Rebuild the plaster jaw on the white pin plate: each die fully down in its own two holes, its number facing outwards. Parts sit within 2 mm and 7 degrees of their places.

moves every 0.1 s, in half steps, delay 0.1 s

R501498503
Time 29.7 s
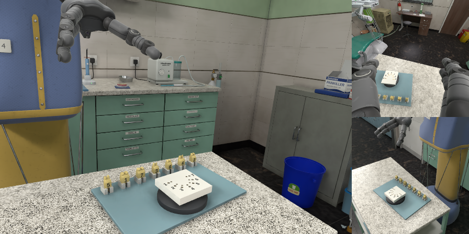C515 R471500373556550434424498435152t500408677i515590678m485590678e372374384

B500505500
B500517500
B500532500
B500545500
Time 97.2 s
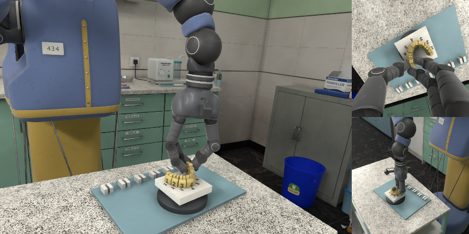C515 R513562385497600497401496490001t500487676i515518678m485503676e425413374

R501504503
R501504503
R499506502
R499506502
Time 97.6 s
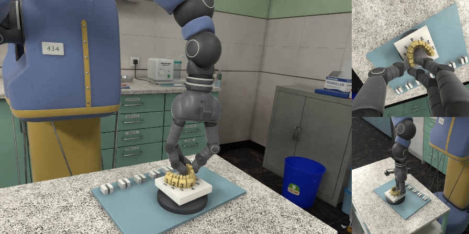C515 R513564385497600497401496490001t500487676i515518678m485503676e425414373

hold
R501500503
hold
R499500502
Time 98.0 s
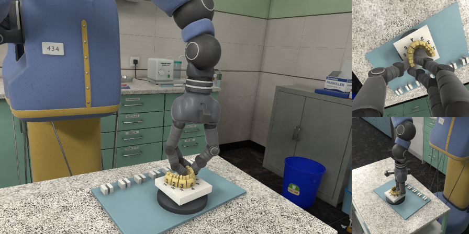C515 R513564385497600497401496490001t500487676i515518678m485503676e426414373

hold
hold
R499498502499498502500t500503499i500495498
Rt500501500i500499500
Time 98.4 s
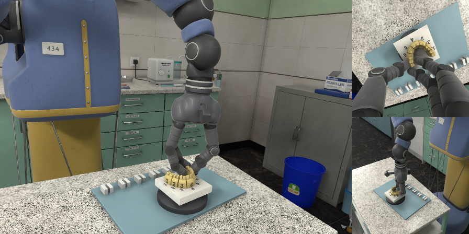C515 R513565385497600497401496490001t500487676i515518678m485503676e426414373

R501500503500498500500t500498500i500502500m500502500
Rt500497500i500503500m500503500
Rt500496500m500504500
hold
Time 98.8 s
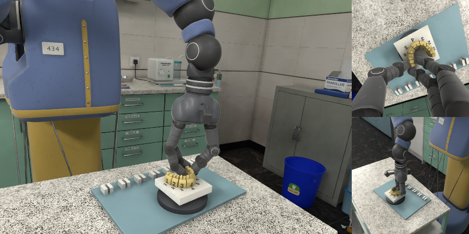C515 R513565385496600497401496488005t500485676i515521678m485505675e426414373

Rt500497500
R501492503t500497501i500498500
R499484502t500496501i500497500m500502500
R499472502t500489501i500506500m500517502
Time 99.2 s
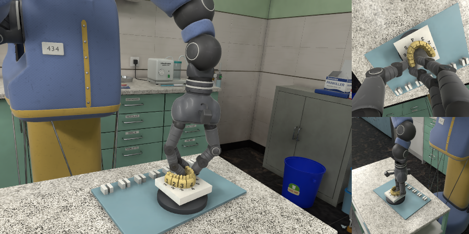C515 R513564385496600497401496488009t500482676i515520678m485507676e425414373

R499460502t500482500i500516500m500527502
R496448499499502497500t500476500i500523500m500532502e480468510
R489442490496504494500t500476500i500524500m500529501e468462506
R477438475489508490500m500519500
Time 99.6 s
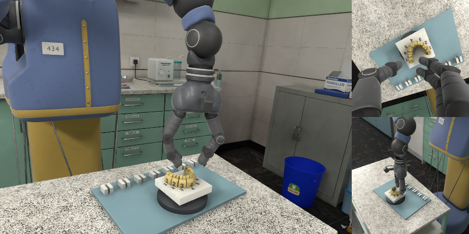C515 R512555385498600496401497489054t500460677i515538678m485536678e420406375

R464438462486512487500
R456442455480514483500m500504500
R452450450477514480500m500502500
R453462452479514482500i500501500
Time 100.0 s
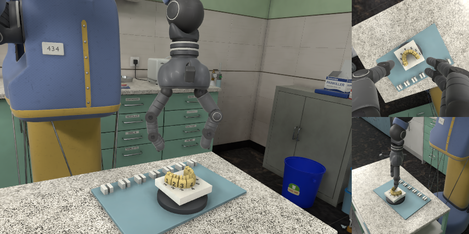C515 R505543376508598484400508498078t500449677i515550678m485550678e405396373

R459472454480514485500e454472499
R468484464483512488500
R478492478486508491500
R489498490491504495500
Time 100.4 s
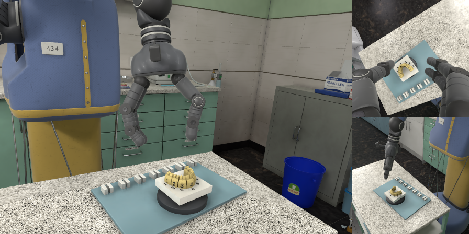C515 R496538366517594470402519505079t500449677i515550678m485550678e397392373

R497498497
hold
hold
hold
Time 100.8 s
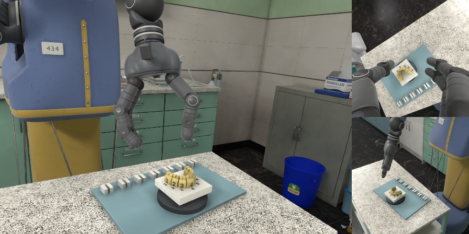C515 R495538365518593467402521506079t500449677i515550678m485550678e396391373

hold
hold
hold
hold
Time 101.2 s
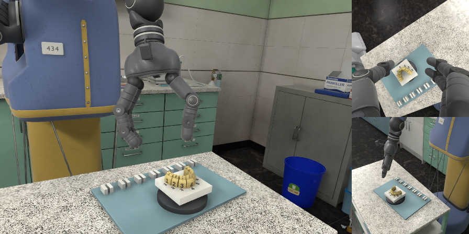C515 R495538365518593467402521506079t500449677i515550678m485550678e396391373

hold
hold
hold
hold
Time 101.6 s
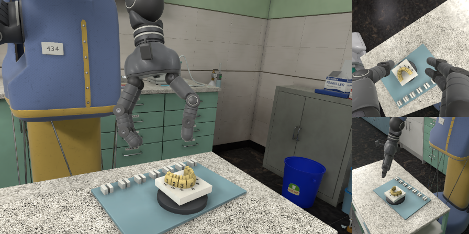C515 R495538365518593467402521506079t500449677i515550678m485550678e396391373

done
